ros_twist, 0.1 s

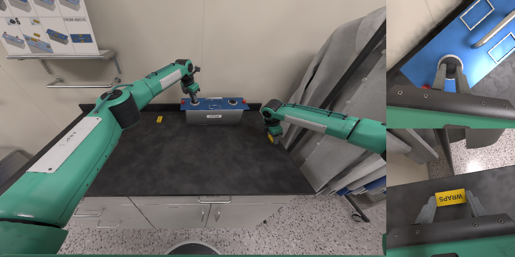R 645 -444 19, 1 -39 -92, -100 -2 -1, 59. L 844 -7 149, 22 -25 -94, -77 -64 -1, 19. Base. Head 0 41. Camera 141 -2 536, 75 0 -66, 0 -100 0

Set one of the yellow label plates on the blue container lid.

right_twist: {linear: {x: 0.000, y: 0.000, z: 0.000}, angular: {x: 0.00, y: 0.00, z: 0.00}}
right_gripper: {position: 0.056}
left_twist: {linear: {x: 0.000, y: 0.010, z: -0.020}, angular: {x: 0.00, y: 0.00, z: 0.00}}
left_gripper: {position: 0.000}
cmd_vel: {linear: {x: 0.000, y: 0.000}, angular: {z: 0.00}}
head: {pan: 0.00, tilt: 0.00}
